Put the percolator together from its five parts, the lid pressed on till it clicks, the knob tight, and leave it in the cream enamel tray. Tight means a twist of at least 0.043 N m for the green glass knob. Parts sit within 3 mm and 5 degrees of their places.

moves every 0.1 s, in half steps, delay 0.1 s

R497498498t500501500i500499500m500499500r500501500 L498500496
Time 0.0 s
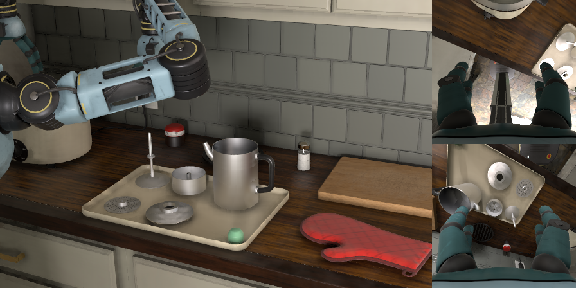C521 R462607629500600500400500504112t519434631i519566631m481566631r481434631e482577559 L367602663500600500600500496112t519566631i519434631m481434631r481566631e306561617

R500498500500494500500t500505500i500495500m500495500r500505500
R502498504500484500500
R505498510500462500500t500505500i500496500m500496500r500504500 L497498498
R510498515500438500500t500501500i500499500m500499500r500501500
R513498522501412498500t500507502i500489503m500489503r500511503
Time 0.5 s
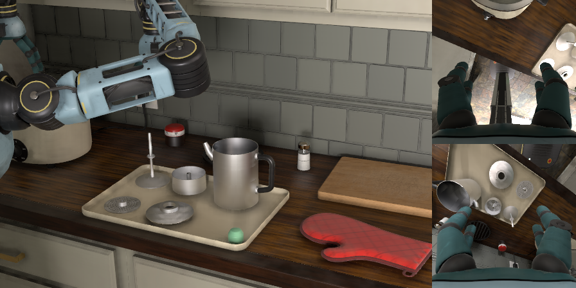C521 R463607631500600499401500486105t519440631i519561631m481561631r481439631e482576560 L367601663500600500600500496112t519566631i519434631m481434631r481566631e307561617

R518498528503390499500t500501500i500499500m500499500r500501500
R521502534503374499500t500508501i500488502m500488502r500512502
R524504538500366500500t500514502i500478502m500478502r500522502
R524508538501362498500t500499499i500502499m500502499r500498499
R524514538503360499500t500494498i500508497m500508497r500492497
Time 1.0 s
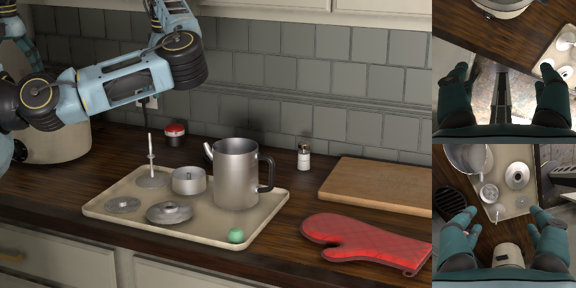C521 R468608638499600499446499416077t519451633i519544634m481544634r481456634e480573565 L367601663500600500600500496112t519566631i519434631m481434631r481566631e307561617

R521524534503360499500i500514497m500514497r500486497
R519534530503360499500e493496524
R517544526503362499500e495500516
R515552521503362499500t500499500e497504512
R513558517503362499500
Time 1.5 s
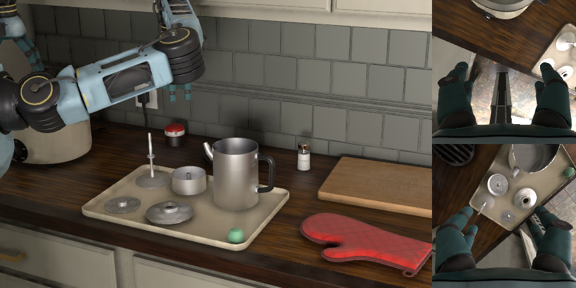C521 R472616645499600499542500409100t519442631i519558631m481558631r481442631e479573569 L367601663500600500600500496112t519566631i519434631m481434631r481566631e307561617

R510562515503360499500
R507564511503360499500
R505564510503362499500
R505564508503370499500
R503564507500384500500
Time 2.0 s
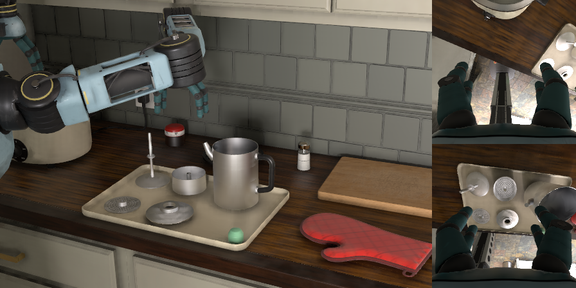C521 R475629648500600500599500484101t519441631i519558631m481558631r481442631e479576571 L367601663500600500600500496112t519566631i519434631m481434631r481566631e307561617

R502564504500408500500
R502564504500434500500
R502564504503460499500
R502564504503480499500
R502564504
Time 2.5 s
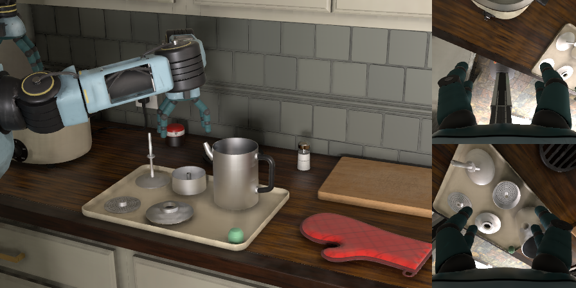C521 R476643650500600499595500531101t519441631i519558631m481558631r481442631e479580573 L367601663500600500600500496112t519566631i519434631m481434631r481566631e307561617

R502564504
R502562504
R501558503
R502554501
R500548500
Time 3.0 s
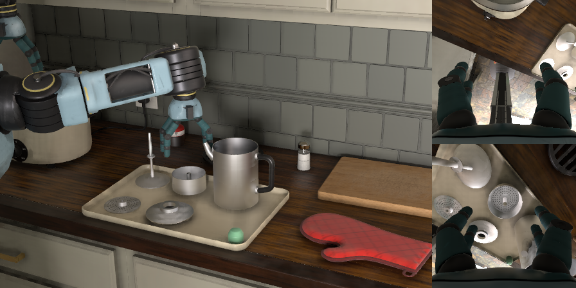C521 R476656651500600499595500531101t519441631i519558631m481558631r481442631e479582576 L367601663500600500600500496112t519566631i519434631m481434631r481566631e307561617

R500544500
R500538500
R500532500
R498526499
R498520499
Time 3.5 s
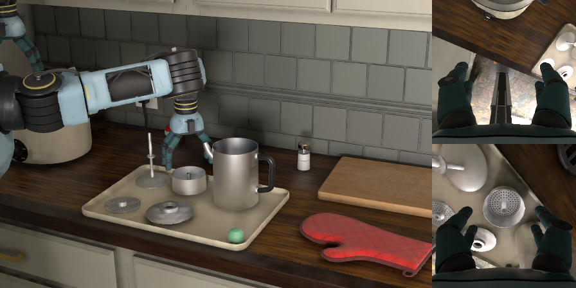C521 R477664651500600500595500531101t519441631i519558631m481558631r481442631e478585578 L367601663500600500600500496112t519566631i519434631m481434631r481566631e307561617

R498516499
hold
hold
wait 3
R498498496
R496496495
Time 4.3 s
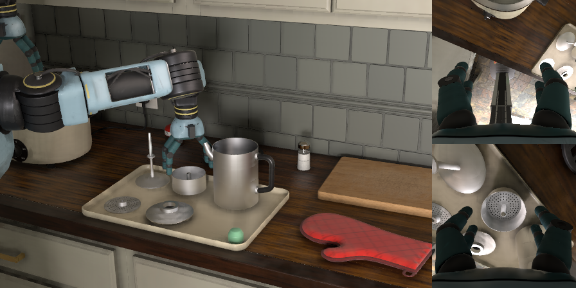C521 R477666651500600500595500531101t519441631i519558631m481558631r481442631e478585579 L367601663500600500600500496112t519566631i519434631m481434631r481566631e307561617

R494496494
hold
hold
hold
hold
R498510499t500506501i500496500m500496500r500504500
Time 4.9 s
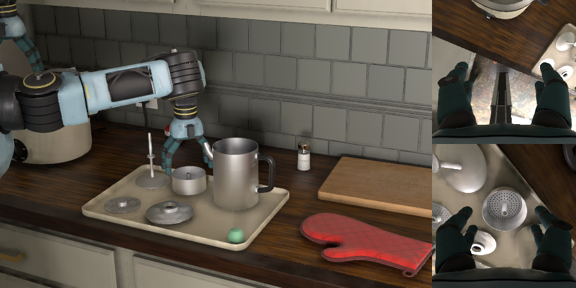C521 R477666651500600500595500531101t519441631i519558631m481558631r481442631e478585578 L367601663500600500600500496112t519566631i519434631m481434631r481566631e307561617

R497522501t500506501
R497534501t500505500
R498538499t500504500i500496500m500496500r500504500
R498534499500498500500i500496500m500496500r500504500
R499526497t500504500
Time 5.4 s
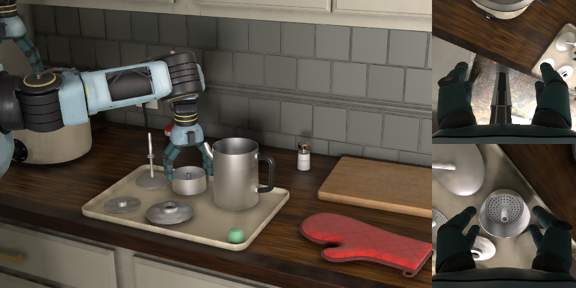C521 R477673652500600500595500531088t519448631i519553631m481553632r481447632e477587581 L367601663500600500600500496112t519566631i519434631m481434631r481566631e307561617

R498514496t500504500i500496500m500496500r500504500
Ri500496500m500496500r500504500
Rt500504500
Rt500504500i500496500m500496500r500504500
Rt500499500i500501500m500501500r500504500
hold
Rt500503500i500495500m500495500r500504500
Rt500508500i500488500m500488500r500510500
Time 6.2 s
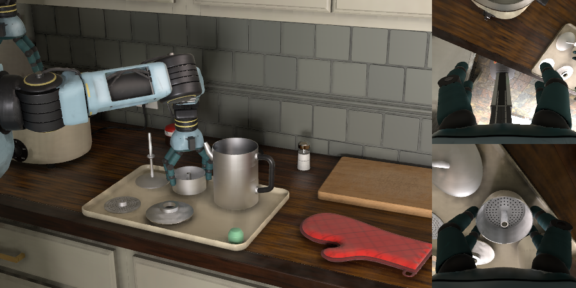C521 R477675651500600500595500532081t519452631i519549631m481549631r481453631e476588581 L367601663500600500600500496112t519566631i519434631m481434631r481566631e307561617

Rt500512500i500482500m500482500r500516500
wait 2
R497482498
R497464498
R487438499500496500500
R477414500500492500500
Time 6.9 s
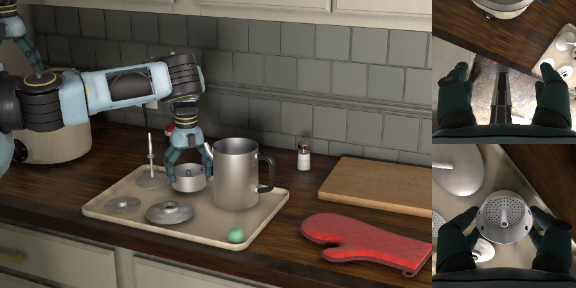C521 R476670651500600500595500533078t519454631i519548631m481547631r481454631e477587580 L367601663500600500600500496112t519566631i519434631m481434631r481566631e307561617

R462392501500486500500
R455380501500482500500
R448376501500478500500
R445378502498478499500
R445392502497478501500
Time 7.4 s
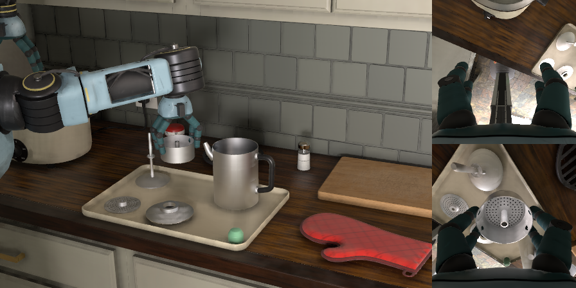C521 R468647652500600501590500544078t519454631i519548631m481547631r481454631e478581576 L367601663500600500600500496112t519566631i519434631m481434631r481566631e307561617

R448412501497478501500
R452442502497482501500
R458466500500486500500
R471486499500490500500
hold
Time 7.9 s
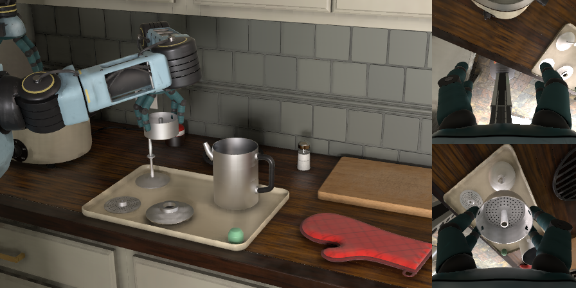C521 R459636653500600500584500555078t519454631i519548631m481547631r481454631e477578578 L367601663500600500600500496112t519566631i519434631m481434631r481566631e307561617

hold
R497498498
hold
hold
R488498512
R478500524
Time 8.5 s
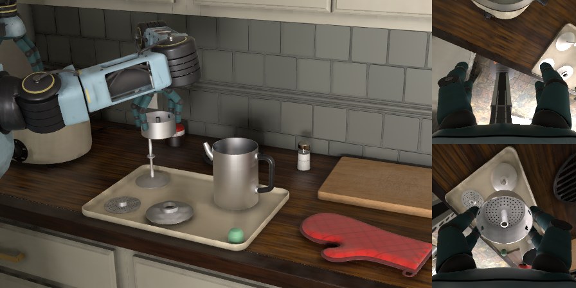C521 R458636653500600500583500555078t519454631i519548631m481547631r481454631e477578579 L367601663500600500600500496112t519566631i519434631m481434631r481566631e307561617

R469500540498500499500e470484550
R464502548
R465502547
R471504536500500500500
R479506523
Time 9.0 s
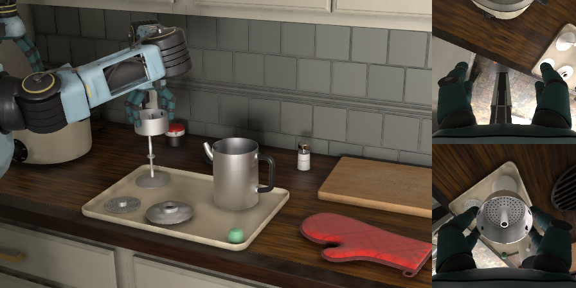C521 R452636662500600498583501555078t519454631i519548631m481547631r481454631e471576588 L367602663500600500600500496112t519566631i519434631m481434631r481566631e307561617

R488510512
R492514505
R497514501
R497516498
R497518498
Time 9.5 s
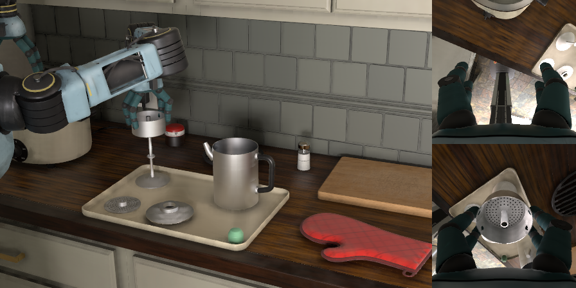C521 R451639664500600499583501555078t519454631i519548631m481547631r481454631e469576590 L367601663500600500600500496112t519566631i519434631m481434631r481566631e307561617

R497526498
R498532496
R499544497
R498552496
R499556497
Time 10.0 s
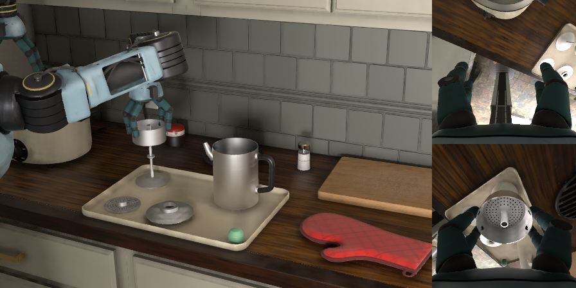C521 R451648664500600498583501555078t519454631i519548631m481547631r481454631e469579591 L367601663500600500600500496112t519566631i519434631m481434631r481566631e307561617

R498552496
R497540498
R497530498
hold
hold
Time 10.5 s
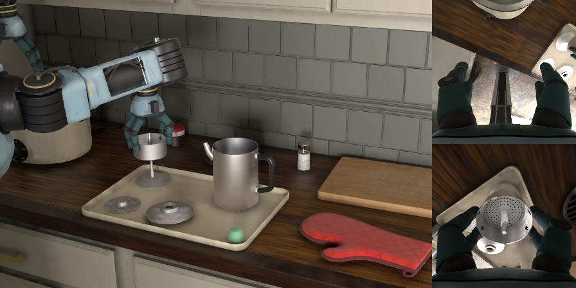C521 R451656664500600498583501555078t519454631i519548631m481547631r481454631e469582592 L367601663500600500600500496112t519566631i519434631m481434631r481566631e307561617

hold
Rt500508500i500488500m500488500r500512500
R498496496t500503500i500496500m500496500r500504500
R498488496t500499500i500501500m500501500r500499500
R498476496t500497500i500503500m500503500r500497500
R498466499t500495500i500505500m500505500r500495500
R498460499t500490500i500509500m500509500r500491500
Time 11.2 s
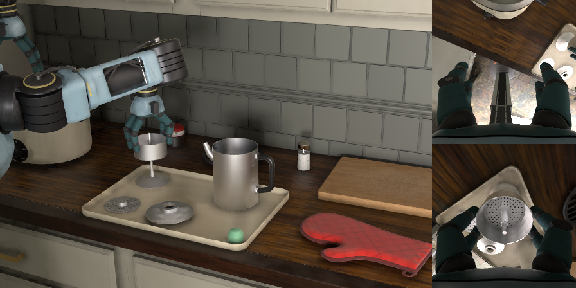C521 R451654664500600499583501555082t519452631i519550631m481550631r481452631e469581592 L367602663500600500600500496112t519566631i519434631m481434631r481566631e307561617

R497466498t500492500i500506500m500506500
R498476496t500496500r500495500
R498488496
hold
hold
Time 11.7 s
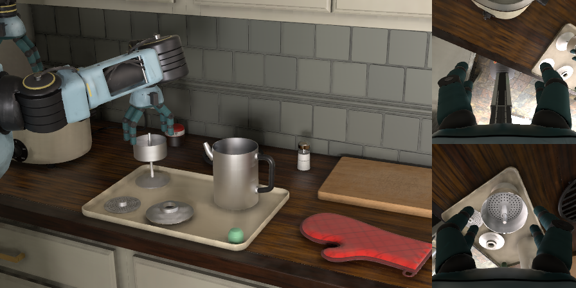C521 R451649664500600499583501555096t519444631i519556631m481556631r481444631e469580591 L367601663500600500600500496112t519566631i519434631m481434631r481566631e307561617

hold
R499494502512518507500t500512500i500488500m500488500r500511500e509496489
R499492506527536514500
R500490507542554519500t500511500i500488500m500489500r500511500
R499490506552564518500t500511500i500489500m500489500r500511500
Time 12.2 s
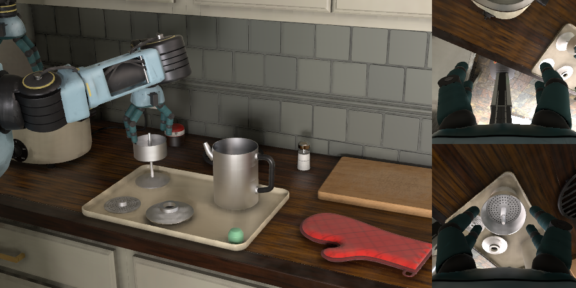C521 R451648666495599511591500541075t519455631i519546631m481546631r481453631e473580586 L367601663500600500600500496112t519566631i519434631m481434631r481566631e307561617

R498490508554566514500t500512500i500488500m500489500r500511500
R496490507549558511500t500511500i500488500m500489500r500511500
R492492505535538507500t500512500i500488500m500488500r500511500
R493496503519520504500t500512500i500488500m500488500r500512500
R496498500t500511500i500488500m500488500r500512500
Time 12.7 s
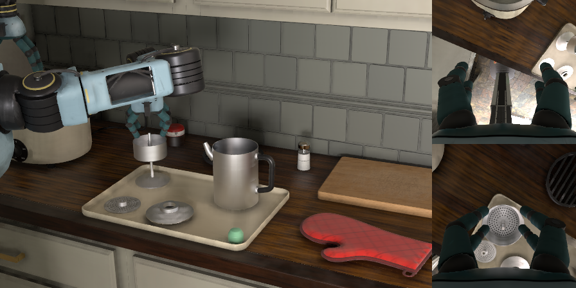C521 R451647668497591541600500507042t519472631i519530631m481531631r481468632e479583575 L367601663500600500600500496112t519566631i519434631m481434631r481566631e307561617

Rt500506500i500494500m500494500r500511500
Rt500503500i500494500m500494500r500506500
Rt500503499i500496499m500496499r500504499
Rt500501500i500497500m500497500
hold
Rm500499500
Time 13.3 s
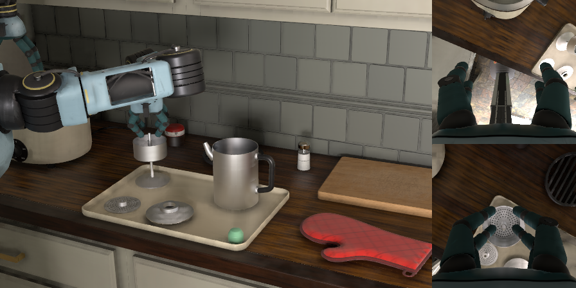C521 R451647668498591542600500506026t519479631i519521631m481522631r481479631e479583574 L367601663500600500600500496112t519566631i519434631m481434631r481566631e307561617

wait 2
R497500498t500506500i500494500m500495500r500504501
R497502498
Rt500506500m500495500r500504500
Rt500506500i500494500m500495500r500506500
Rt500506500i500494500m500495500r500506500
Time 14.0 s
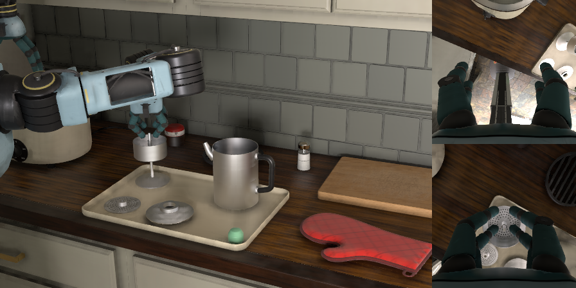C521 R451647668498591542600500506013t519486631i519515631m481516631r481483631e479583574 L367601663500600500600500496112t519566631i519434631m481434631r481566631e307561617

Rt500506500i500494500m500495500
Rt500506500i500494500m500495500r500505500
Rt500506500i500494500m500495500r500506500
Ri500494500m500495500r500506500
Rt500502499i500498499m500498499r500502499
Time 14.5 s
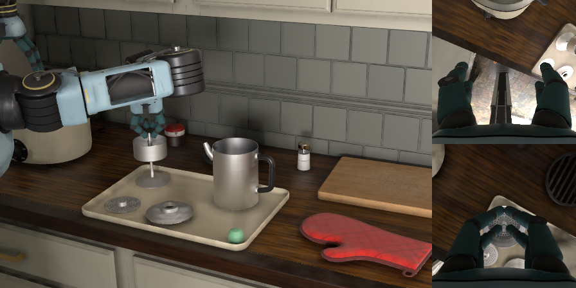C521 R451647668498591542600500506000t519494632i519508632m481511632r481490632e479583574 L367601663500600500600500496112t519566631i519434631m481434631r481566631e307561617

Rt500503498i500495497m500494497r500505497
hold
hold
Rm500495498
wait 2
R498484496
R498466496
R501438494
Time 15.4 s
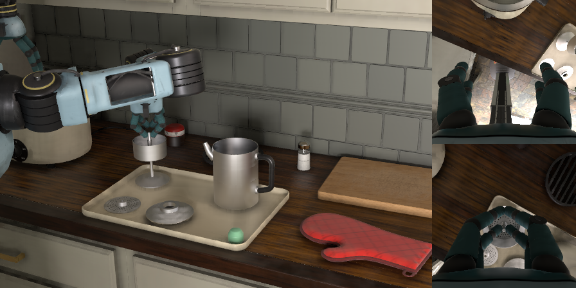C521 R451645668498591542600500506000t519494631i519507631m481510631r481490631e479583574 L367601663500600500600500496112t519566631i519434631m481434631r481566631e307561617

R507416492500502500500i500496498
R512394488500504500500
R517380487500508500500t500502499
R525372482500510500500e500474488
R534372479500512500500e500472484
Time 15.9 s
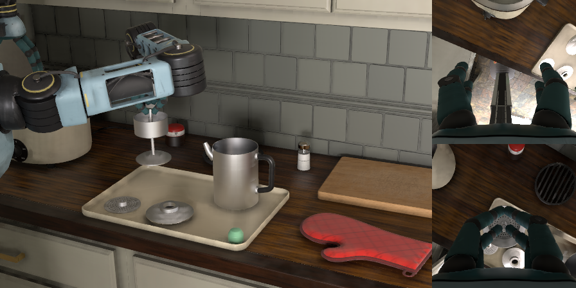C521 R454625666499591542600500502000t519494631i519507631m481510631r481490631e480580571 L367601663500600500600500496112t519566631i519434631m481434631r481566631e307561617

R550382467500512500500
R569398455498512499500
R587420445498512499500
R601442437498512499500
R609462432498512499500i500497498
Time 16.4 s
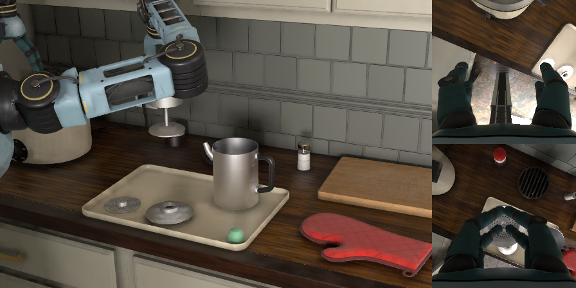C521 R468605658502591542600500494000t519494631i519507631m481510631r481490631e482579563 L367601663500600500600500496112t519566631i519434631m481434631r481566631e307561617

R614478431498512499500
R615488429498512499500
R614494431498512499500
R611498432498512499500
R607502436498512499500i500496499
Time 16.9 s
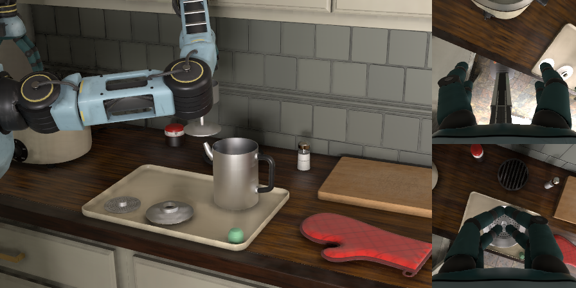C521 R492602645505591542599501486000t519494631i519508630m481510631r481490631e484586552 L367601663500600500600500496112t519566631i519434631m481434631r481566631e307561617

R593506442498510499500
R577508451499510497500
R552512464
R531516476
R514512488500502500500
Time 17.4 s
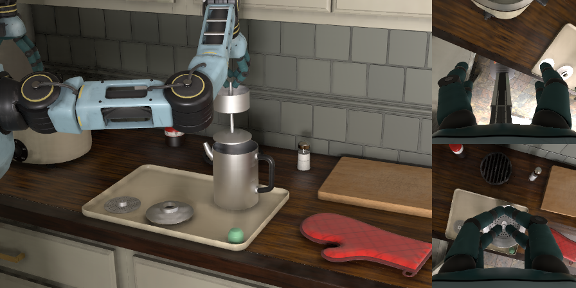C521 R508605636508591541598500481000t519494631i519508631m481510631r481490631e484590547 L367601663500600500600500496112t519566631i519434631m481434631r481566631e307562617

R504508493500502500500
hold
hold
hold
hold
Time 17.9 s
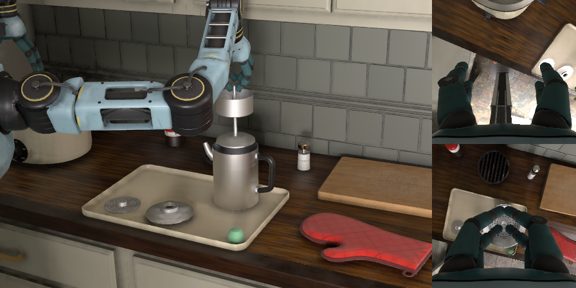C521 R508606635508591541598500480000t519494631i519508631m481510631r481490631e484590547 L367601663500600500600500496112t519566631i519434631m481434631r481566631e307562617

hold
hold
hold
hold
R497498498
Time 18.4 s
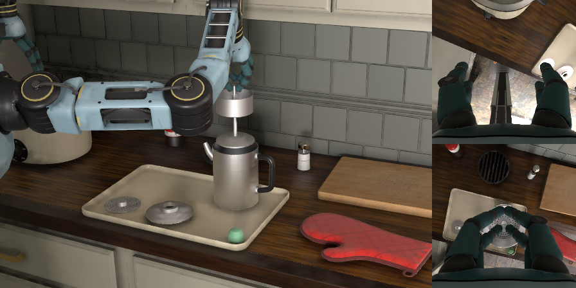C521 R508606635508591541598500480000t519494631i519508631m481510631r481490631e484590547 L367601663500600500600500496112t519566631i519434631m481434631r481566631e307562617

R497506498t500501499
R498518499
R498534499
R497548501t500502499e498516492
R497564498e498520485
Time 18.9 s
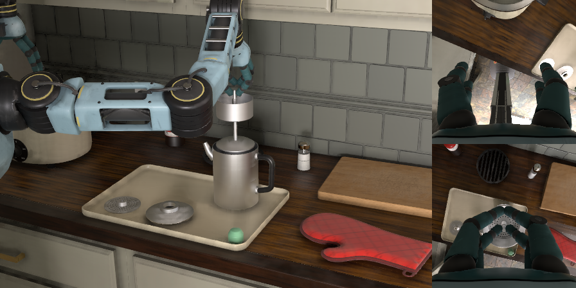C521 R508611636508591541598500480000t519494631i519507631m481510631r481490631e484592545 L367601663500600500600500496112t519566631i519434631m481434631r481566631e307562617

R497580498e497524482
R497594498e496522479
R498604496e495526478
R498602496
R496596495
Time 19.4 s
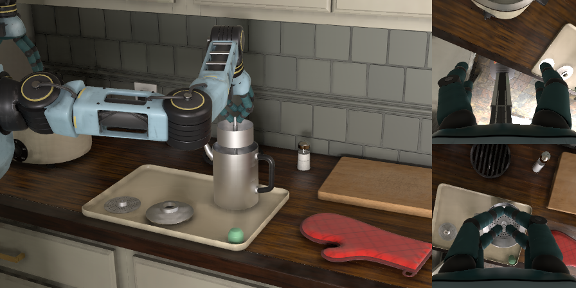C521 R509630636508591541598500480000t519494630i519507631m481510631r481490631e483597541 L367601663500600500600500496112t519566631i519434631m481434631r481566631e307561617

R496582495
R498566496
R498548496
R498536496
R498524496
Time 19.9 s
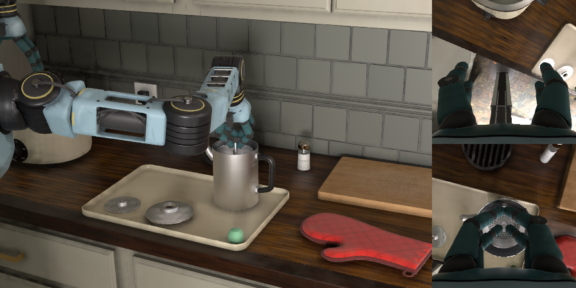C521 R508644636508591541598500480000t519494630i519507631m481510631r481490631e483598539 L367601663500600500600500496112t519566631i519434631m481434631r481566631e307561617

R497516498
R497508498
hold
hold
hold
hold
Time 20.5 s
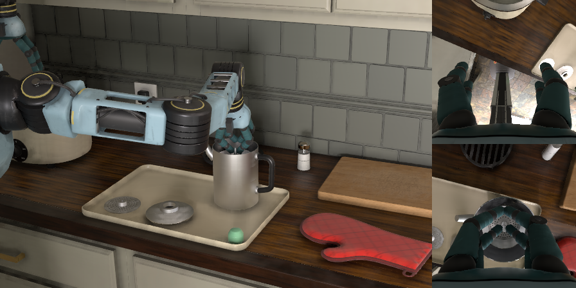C521 R508647636508591541598500480000t519494630i519507631m481510631r481490631e483598539 L367601663500600500600500496112t519566631i519434631m481434631r481566631e307561617

R499494497t500495501i500504500m500501500r500499500
R499482497t500483501i500516501m500512500r500487500
R498466496t500481500i500524500m500520500r500480500
R497448498t500479500i500521500m500519500r500481500
R490440497
R473444498498502499500t500493500
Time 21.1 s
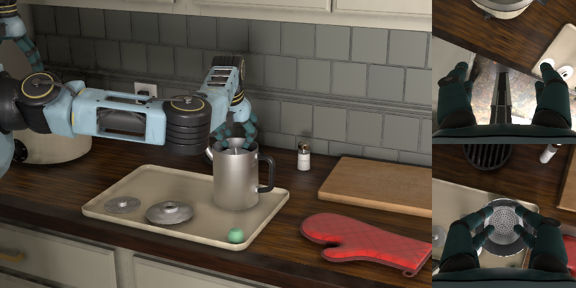C521 R508640636508591541598500480042t519471631i519529631m481529631r481471631e483597539 L367601663500600500600500496112t519566631i519434631m481434631r481566631e307561617

R448454497497504501500t500498500i500502500e500506504
R420464496497506501500
R395470495496508502500
R386480494495510501500
R386490494493512503500
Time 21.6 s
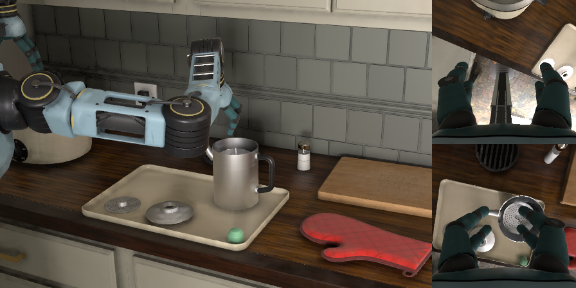C521 R493632635510592539597500475046t519469631i519531631m481531631r481469631e482598539 L367601663500600500600500496112t519566631i519434631m481434631r481566631e307561617

R388512495493512503500
R391534495493510503500
R391558495493510503500
R391570495493510503500e505486531
R392578493493512503500e505486538
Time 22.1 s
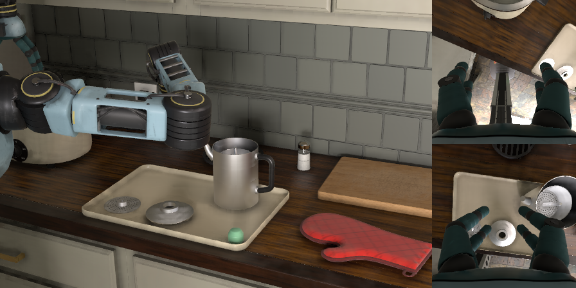C521 R471640634512593534595499467046t519469631i519531631m481531631r481469631e483595542 L367601663500600500600500496112t519566631i519434631m481434631r481566631e307561617

R392582493495512504500e507478551
R392584493495510504500
R394586494495510504500
R396586493495510504500
R401584494495510504500
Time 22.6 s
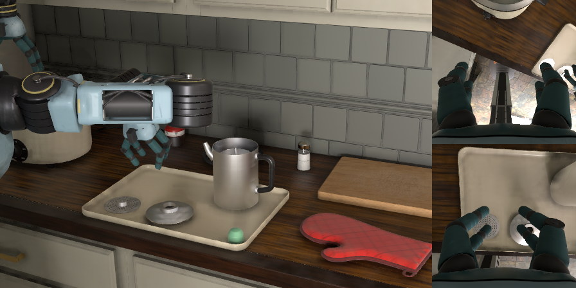C521 R450658634513595529591499459046t519469631i519531631m481531631r481469631e484590555 L367601663500600500600500496112t519566631i519434631m481434631r481566631e307561617

R413576494495508504500
R429566494496506502500e483502578 Le506502501
R454552495e487510553
R474540496499502502500e490518529
R489526496e496512514
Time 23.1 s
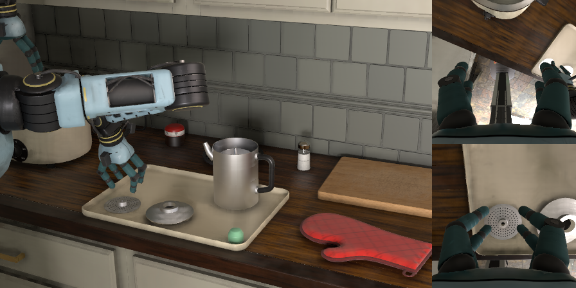C521 R437671633514596526589499455046t519469631i519531631m481531631r481469631e481589570 L367602663500600500600500496112t519566631i519434631m481434631r481566631e307562617

hold
hold
hold
hold
R498510499t500505500i500495500m500495500r500505500
R501522498
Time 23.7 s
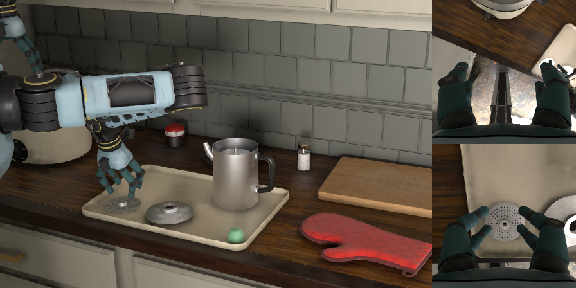C521 R436673633513596526589500455045t519469631i519531631m481531631r481469631e481590571 L367601663500600500600500496112t519566631i519434631m481434631r481566631e307562617

R501528498t500505500m500495500r500505500
R499528497t500505500i500495500m500495500r500505500
R499522497t500505500i500495500m500495500r500505500
R498516496t500505500i500495500m500494500r500505500
Rt500505500i500495500m500495500r500505500
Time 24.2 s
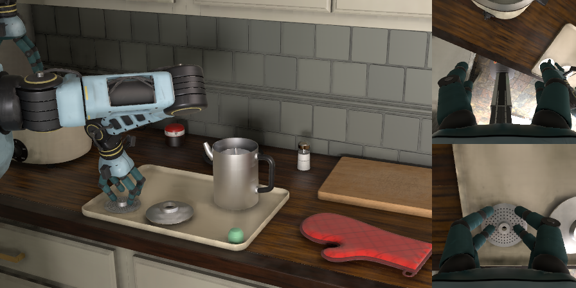C521 R437678633513596526589500455030t519478631i519523631m481524631r481476631e480592572 L367601663500600500600500496112t519566631i519434631m481434631r481566631e307562617

Rt500505500i500495500m500495500r500505500
Rt500505500i500495500m500495500r500505500
Rt500505500i500495500m500494500r500505500
Rt500505500i500495500r500505500
Rt500505500i500495500m500494500r500505500
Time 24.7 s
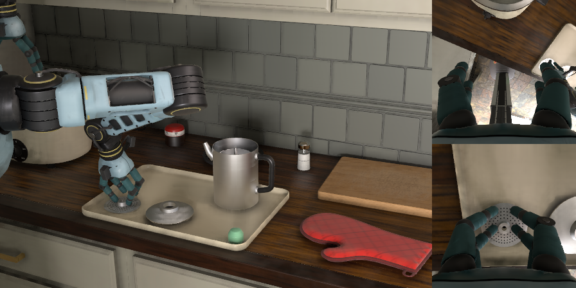C521 R437678633513596526589500455016t519485631i519517631m481520631r481482631e480592573 L367601663500600500600500496112t519566631i519434631m481434631r481566631e307562617

R498506499502500501500t500505500i500495500m500494500r500505500
Rt500505500i500495500m500497500r500499500
Rt500505500i500495500m500499500r500499500
Rt500505500i500495500
Rt500505500i500495500
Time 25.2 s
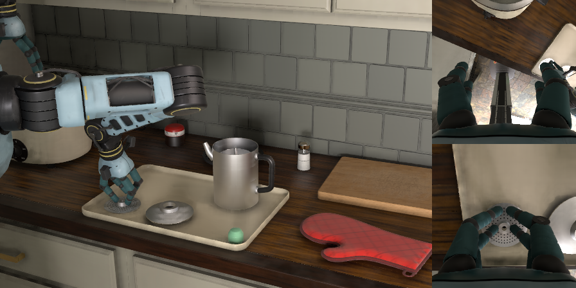C521 R437678633513596526590500455001t519492631i519510631m481518631r481482631e480592572 L367601662500600500600500496112t519566631i519434631m481434631r481566631e307562617

Ri500495500
Rt500501499i500499499m500498499r500502499
Rt500506497i500491496m500490497r500510497
Rt500503498i500496498m500494499r500505499
Ri500496498m500494499r500505499
R498496499
R498482499
R505460499
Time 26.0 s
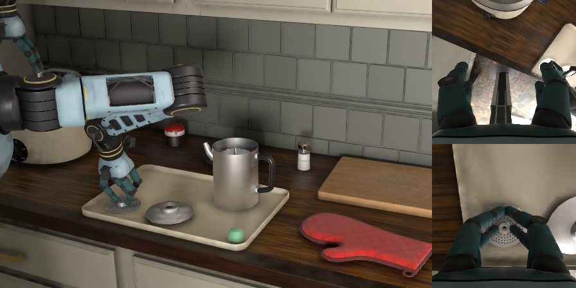C521 R436678633513596526589500455000t519495631i519508631m481518631r481483631e480592572 L367601663500600500600500496112t519566631i519434631m481434631r481566631e307562617

R520436498
R537416497
R553402497
R566392500
R573390502
